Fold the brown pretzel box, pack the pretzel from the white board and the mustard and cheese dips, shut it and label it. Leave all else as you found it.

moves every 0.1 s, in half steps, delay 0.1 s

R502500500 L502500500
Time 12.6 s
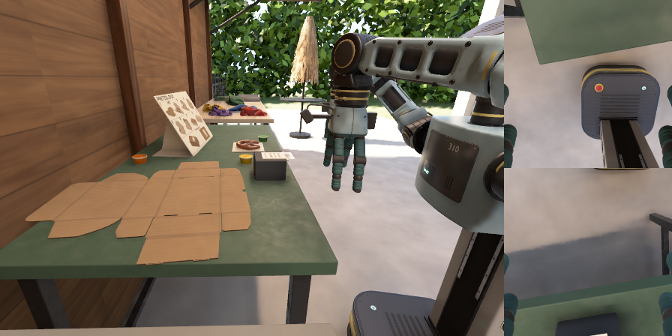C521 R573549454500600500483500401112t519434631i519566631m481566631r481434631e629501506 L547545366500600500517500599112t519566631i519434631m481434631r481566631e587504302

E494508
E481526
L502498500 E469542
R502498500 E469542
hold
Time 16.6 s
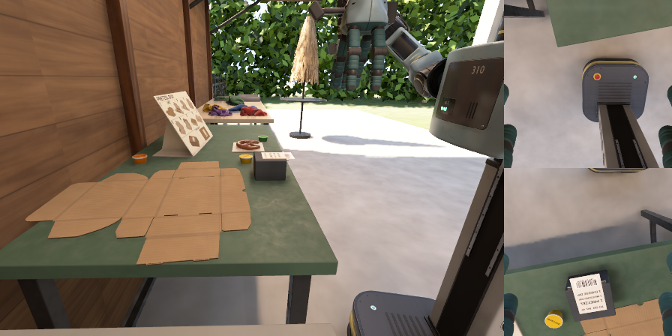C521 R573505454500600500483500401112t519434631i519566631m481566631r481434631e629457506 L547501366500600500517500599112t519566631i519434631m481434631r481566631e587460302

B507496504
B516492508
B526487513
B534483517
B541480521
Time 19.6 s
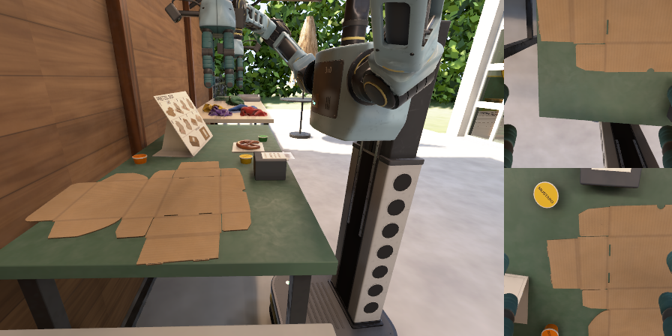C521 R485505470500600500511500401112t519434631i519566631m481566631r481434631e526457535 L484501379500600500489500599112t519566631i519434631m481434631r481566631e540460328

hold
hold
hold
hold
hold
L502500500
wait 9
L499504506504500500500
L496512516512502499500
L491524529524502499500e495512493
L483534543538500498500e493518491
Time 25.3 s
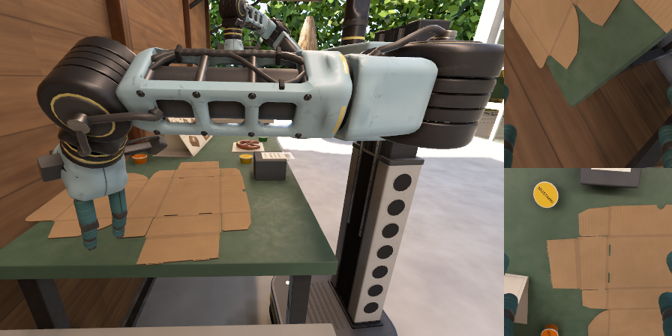C521 R485504470500600500511500401112t519434631i519566631m481566631r481434631e526457535 L439543331449572548553570451112t519566631i519434631m481434631r481566631e544503312

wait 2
L502498502
R502502498498498500500
R505504488492492497500
R509510473485484492500e492504497
R515514451475474489500e488504495
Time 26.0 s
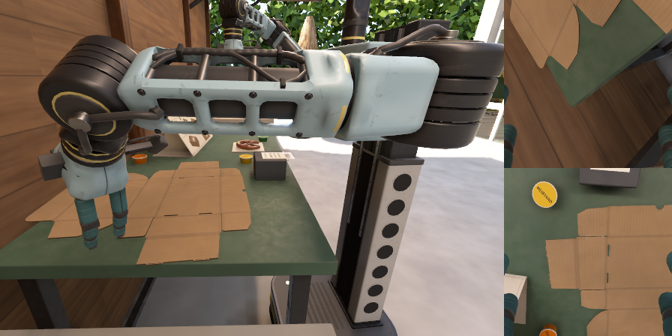C521 R486505469501600498513498401112t519434631i519566631m481566631r481434631e525457535 L440542331449572547553570451112t519566631i519434631m481434631r481566631e544503312

R521518430461464486500e485506492
R528518410449456485500e481510494
R530512390435450485500e477514494
R529504374421448488500e473518493
R525492362408452492500e471520493
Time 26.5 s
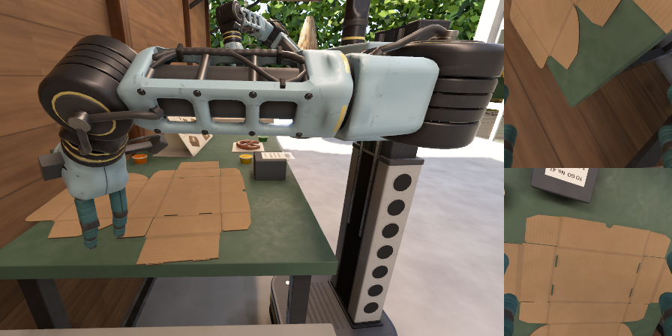C521 R490508455513596476534473410112t519434631i519566631m481566631r481434631e522458534 L439542331449572547553570451112t519566631i519434631m481434631r481566631e544503312

R511478356399460501500e469524493
R491464356392472511500e465530492
R464456363391490521500e463534492
R428458380396512531500e461538492
R392472402409536541500e461542492
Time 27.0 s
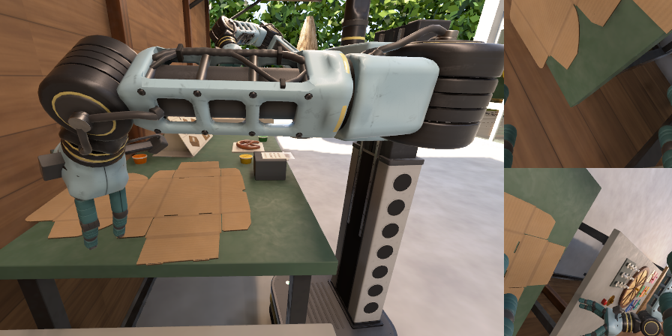C521 R491503425526564427554428456112t519434631i519566631m481566631r481434631e516462531 L440542331449572547553570451112t519566631i519434631m481434631r481566631e544503312

R358502435431558547500e461546492
R334546470463576550500e461550492
R326600514499586548500
R339660555536586542500e463556490
R375710595573578530500e463560488
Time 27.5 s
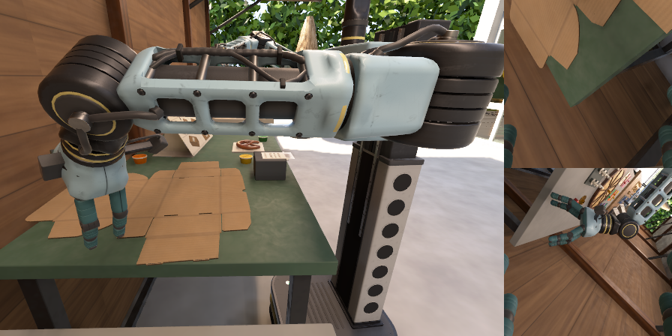C521 R460507412476530408565434462112t519434631i519566631m481566631r481434631e507472528 L439542331449572547553570451112t519566631i519434631m481434631r481566631e544503312

R422752631606562509500e463562486
R462748651623552479500e462560476
R485698645620544452500e458554459
R503626605610518449500e456548443
R515564552597478462500e458540437
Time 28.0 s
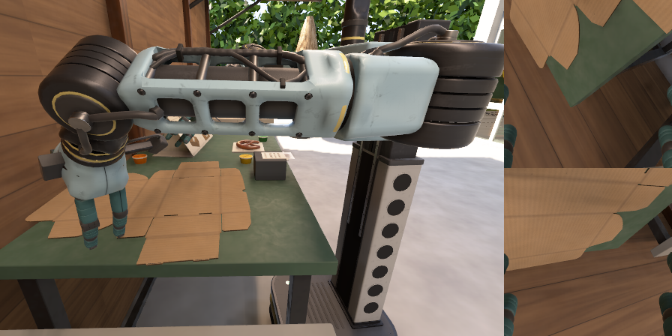C521 R444547434447571453542474413112t519434631i519566631m481566631r481434631e501481526 L439542331449572547553569451112t519566631i519434631m481434631r481566631e544503312

R523524508583438475500e463538436
R526504485568414483500e468532438
R527496477556406484500e472530439
R529494475546406483500e477534447
R531494475538408480500e481530450
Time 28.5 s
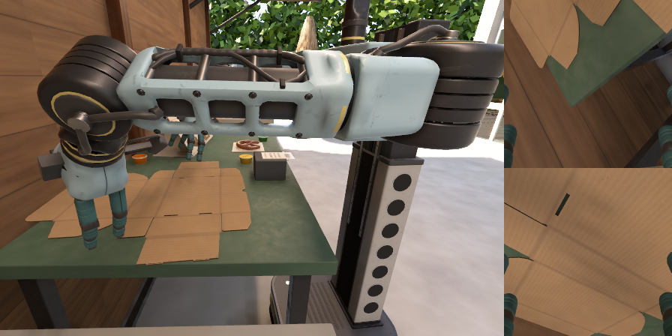C521 R447555439470595489569513428112t519434631i519566631m481566631r481434631e495488514 L439542331449572547553570451112t519566631i519434631m481434631r481566631e544503312

R535494476531414477500e485528454
R535492477523420476500e486526456
R534492481516428478500e490528465
R532492485512436479500e491522467
R527494489508446483500e493520471 Le498492502
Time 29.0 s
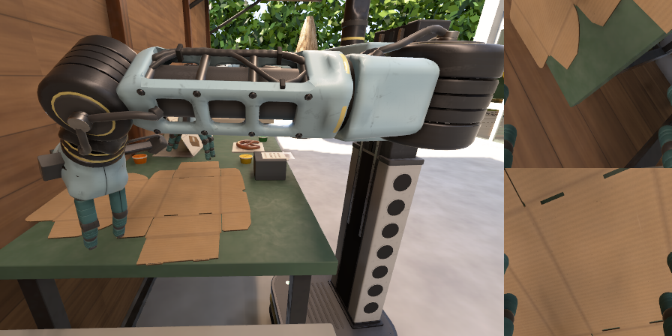C521 R454554435489599497598511481112t519434631i519566631m481566631r481434631e492493506 L439542331449572547553570451112t519566631i519434631m481434631r481566631e544503312

R523494490506458485500e496516479
R517494494503468488500
R513498495503480492500
R508498499
R506498501500496498500
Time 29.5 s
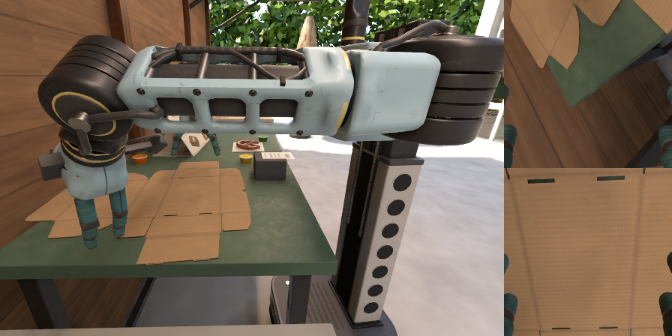C521 R458553432499600500599501510112t519434631i519566631m481566631r481434631e491496502 L439542331449572547552570451112t519566631i519434631m481434631r481566631e544502312

R504498502
hold
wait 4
R504498504
hold
hold
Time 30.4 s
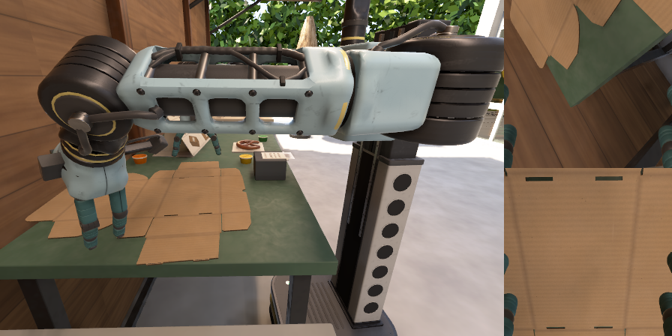C521 R458553432500600500599500512112t519434631i519566631m481566631r481434631e491496502 L439542331449572548553570451112t519566631i519434631m481434631r481566631e544502312

hold
R498534502
R496570502
R494600501
R494610503
R494608503
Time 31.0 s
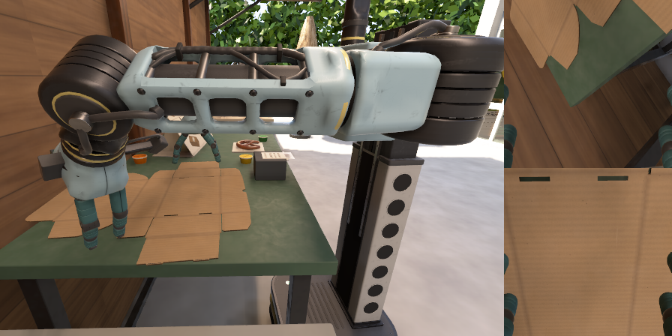C521 R458561432501600500599499512112t519434631i519566631m481566631r481434631e491500501 L440542331449572547553570451112t519566631i519434631m481434631r481566631e544502312

R496600502
R498578502
R500556502
R502540502e503516494
R502530502e501506494
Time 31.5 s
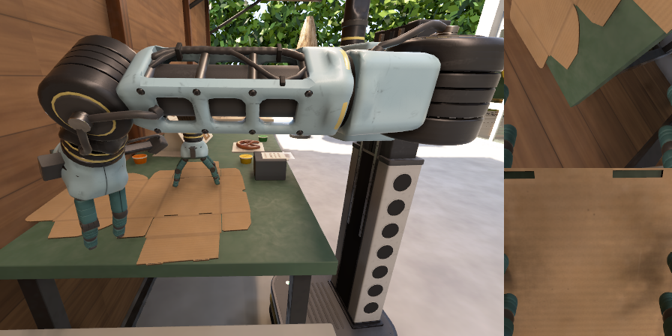C521 R456580433501600501599499512112t519434631i519566631m481566631r481434631e491509499 L439542331449572547553570451112t519566631i519434631m481434631r481566631e544502312

R502520502e502504498
hold
hold
hold
hold
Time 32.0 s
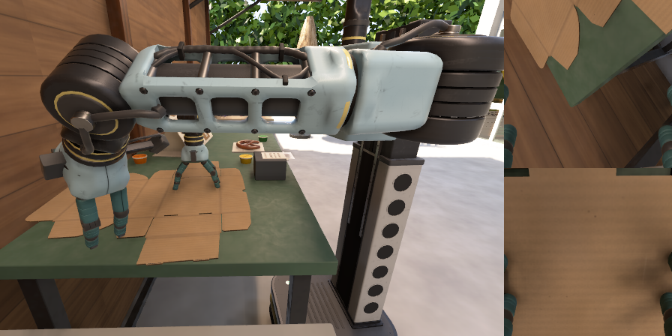C521 R456582432500600500599500512112t519433631i519567631m481567631r481433631e491510499 L440542331449572548552570451112t519566631i519434631m481434631r481566631e544502312

R505514474500498500500 Lt500494500i500506500m500506500r500494500
R508514447i500499501m500499501 Lt500488500i500512500m500512500r500488500
R512512421t500501501i500498501m500498501r500501501 Lt500488500i500512500m500512500r500488500
R513512411500498500500r500502501 Lt500489500i500511500m500511500r500489500
R516512407 Lt500489500i500511500m500511500r500489500
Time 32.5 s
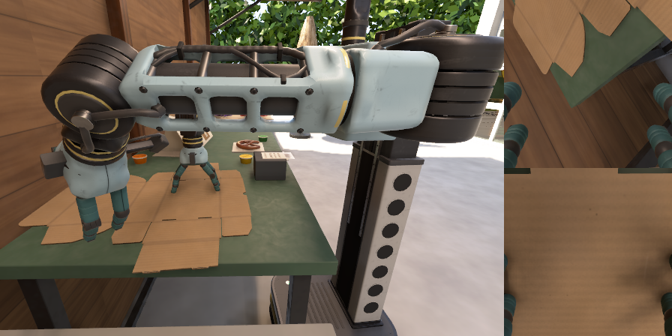C521 R457582423500600500599500513112t519433631i519567631m481567631r481433631e491511490 L440542332449572547552570451091t519553631i519446631m481446631r481554631e544502312

R516512407498496500500t499502500i500497501 Lt500489496i500511498m500511498r500489498
R518512407m500497501r500503501 Lt500489490i500511493m500511493r500489493
R522512410498496500500 Lt500486485i500512487m500512487r500488487
R533512415t498502501 Lt500495491i500506491m500506491r500494491
R546512422i500496501r500504501e522504428 L502504502t500494493i500505492m500505492r500495492
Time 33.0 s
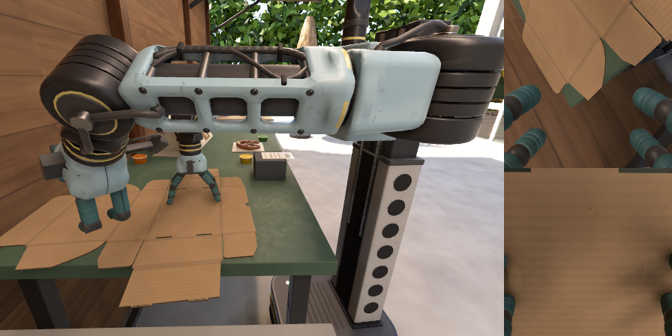C521 R460582407500600500599500514112t519433630i519567631m481567631r481432630e493512476 L440542331449572547552570451059t519536620i519461624m481461624r481539624e544502312

R565512440500498500500 L502524502i500506494m500506494r500494494
R579512460t499503501m500497501r500505502 L502550502t500496499i500506499m500506499r500494499
R589512479500498500500t499504501 L500570502t500499499i500504497m500504497r500496497
R593512492t499505502i500497502r500506503 L502578502t500495498i500506499m500506499r500494499
R595512500t500505502m500498501 L502580502t500501500i500499499m500499499r500502499
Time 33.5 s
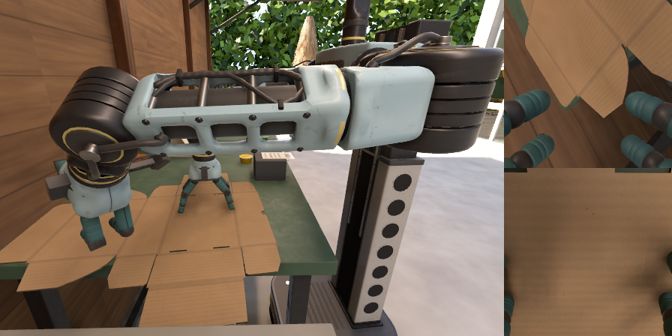C521 R472582397500600500599500515112t518433630i519565631m481565631r481432630e495512469 L440550331449572548552570451048t519532616i519468618m481468618r481532618e544504312

R592512504500498500500r500507503 L504582502t500497499i500503499m500503499r500497499
R580514506i500498501r500507503 L502582500t500502500i500498498m500498498r500502498
R566514507r500507503e497500508 L502578502
R546514505r500507503e500502504 L502556502i500498499m500498499
Rt501504502m500499501r500508503 Lr500501500
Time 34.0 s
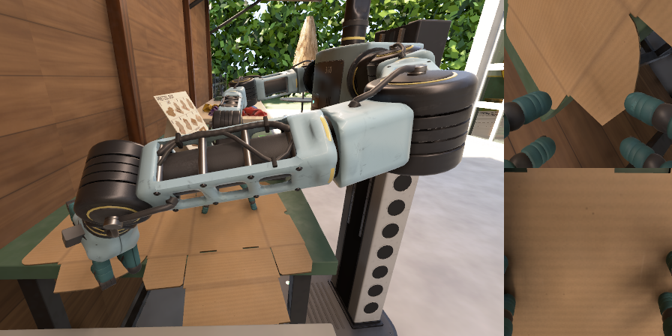C521 R487582398500600500599500516112t518433631i519565631m481565631r481432631e494512472 L440566331449572548552570451047t519531615i519468616m481468616r481532616e542510313

Ri500499501 L502512502
hold
Rt500505502r500509502
Rm500501500
hold
Ri500500499 Le496512504
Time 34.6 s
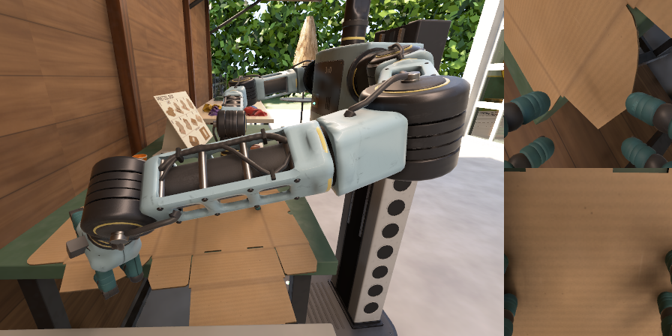C521 R489582398500600500599500516112t518434631i519565632m481565632r481434631e494512473 L440569332449572547552570451048t519532615i519468616m481468616r481532616e542511314

Le499528506
Ri500500499m500501499 Le503540508
Rr500506503 Le505548511
Ri500501500 Le505554515
Rt501505502 Le502558518
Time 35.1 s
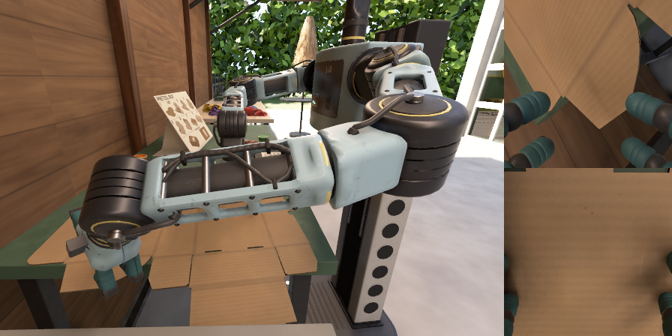C521 R489582398500600500599500516112t518434631i519565631m481565631r481435631e494512473 L440569332449572548552570451048t519532615i519468616m481468616r481532616e543516315

Rr500506502 Le499562524
Rm500502499r500505502 Le497562528
Rt500505501m500502500 Le494562534
Le490564541
Le485564547
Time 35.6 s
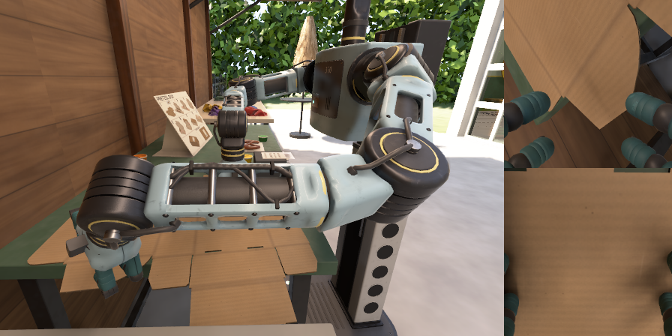C521 R489582398499600500599501516112t519434631i519566631m481566631r481435632e494512473 L440569332449572548552570451048t519532615i519468616m481468616r481532616e543527319

Le480562554
Rt500503501 Le476558560
Ri500501500r500504501 L496520502498500500500e469548561
Rm500502499 L487544507498504498500e464530553
L481564512500506500500e462514540
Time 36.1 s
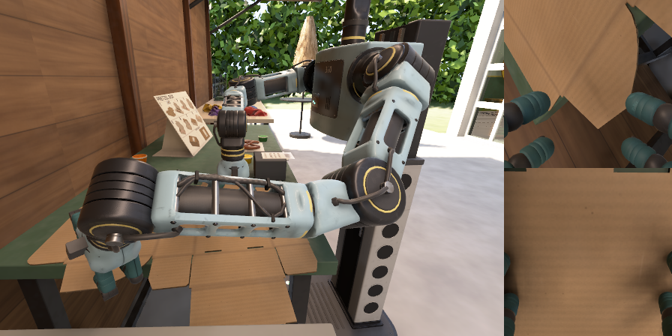C521 R489582398500600500599500516112t519435631i519566631m481566632r481435631e494511473 L439570331449572548552570451048t519532615i519468616m481468616r481532616e540539329

Rt500502502 L476572514500506500500
Rr500503502 L478566516498506500500
Rm500502499 L480558518
L475540526
Rt500503501r500503501 L471522531
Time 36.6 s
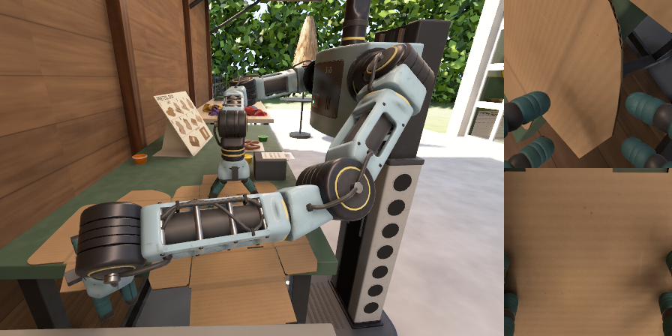C521 R489582398500600500599500516112t519434632i519565631m481566631r481434632e494512473 L435583334452572550551569449048t519532615i519468616m481468616r481532616e533541336

Rt500503500 L464508538
Ri500502499 L464500540
L472484533499502508500
L486464523498506516500
Rt499502501 L499446514497510530500
